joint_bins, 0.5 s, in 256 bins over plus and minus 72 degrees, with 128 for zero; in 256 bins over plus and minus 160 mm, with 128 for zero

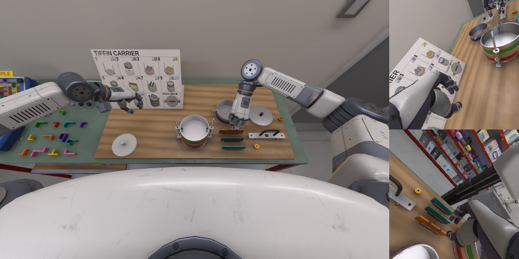R joints 61 43 -74 94 106 -103 -129, 418 -185 126, -2 21 -98, -100 4 3, 24, tips 15 27 124, 24 66 125, 6 66 125, -10 40 66, -22 39 60. L joints 58 77 -73 118 80 -44 -4, 467 271 163, 0 -1 -100, -71 70 0, 26, tips 15 -27 124, 24 -67 125, 6 -67 125, -10 -40 66, -21 -39 59. Torso joints 808. Base. Head 0 63. Camera 113 -1 649, 45 0 -89, 0 -100 0

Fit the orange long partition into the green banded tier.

124 128 123 124 121 134 118 64 128 128 128 128 128 128 128 128 128 128 128 128 128 128 128 128 128 128 128 128 128 128 69 128 128 128 128 128 128 128 128 128 128 128 128 128 128 128 127 128 128 128 128 128
